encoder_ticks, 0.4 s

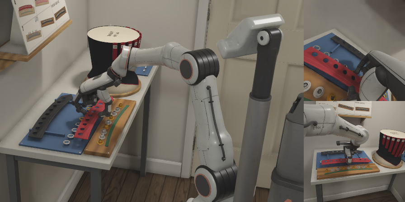R joints 29 17 94 23 54 -81, 668 -219 31, 2 0 -100, 96 28 2, 27, tips 24 33 156, 24 98 156, 9 63 90, -14 60 80, -31 59 73. Torso joints 279. Base. Camera -259 1199 955, 38 -81 -45, -89 -45 6
2382,2243,3116,2309,2657,1129,27,24,33,156,24,98,156,9,63,90,-14,60,80,-31,59,73,279,0,0,2048

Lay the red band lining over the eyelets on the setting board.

2445,2178,3207,2328,2683,1043,12,24,43,153,26,88,152,9,64,90,-14,60,80,-30,59,73,279,0,0,2048
